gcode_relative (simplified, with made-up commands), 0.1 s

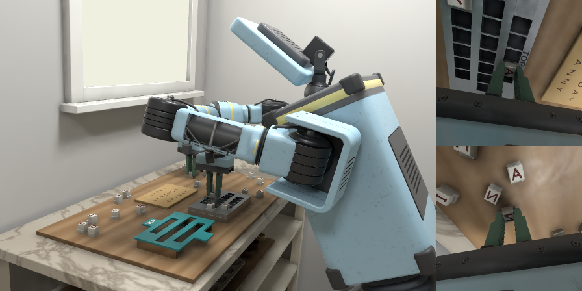R 628 -179 37, -1 -1 -100, -99 11 1, 17. L 419 13 52, -1 0 -100, 100 9 -1, 17. Base. Camera -176 1075 471, 47 -85 -21, -87 -49 5

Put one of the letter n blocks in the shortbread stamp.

T1 G91 G1 X0.0 Y0.0 Z0.0 A0.0 B0.0 C0.0 S12.1
T2 G91 G1 X0.0 Y0.0 Z0.0 A0.0 B0.0 C0.0 S32.5
